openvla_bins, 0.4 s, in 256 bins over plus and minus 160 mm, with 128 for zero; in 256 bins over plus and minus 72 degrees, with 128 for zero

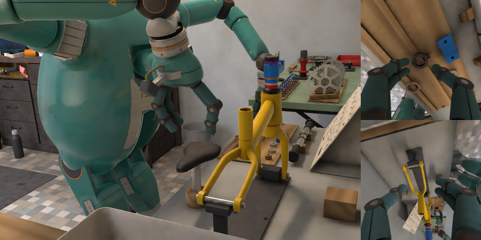R 21 7 678, 24 81 53, -82 -13 56, 58, tips 0 -38 145, 12 37 147, -12 37 147. L 326 13 1463, 5 96 29, 47 23 -85, 45, tips 0 32 146, 12 -31 146, -12 -31 147. Base. Camera 522, -6 -95 -30

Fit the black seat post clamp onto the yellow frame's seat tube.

128 128 128 128 128 128 116 128 128 128 128 128 128 128 128 128 129 141 133 128 125 127 92 128 128 128 128 128 128 128 128 128 128 128 128
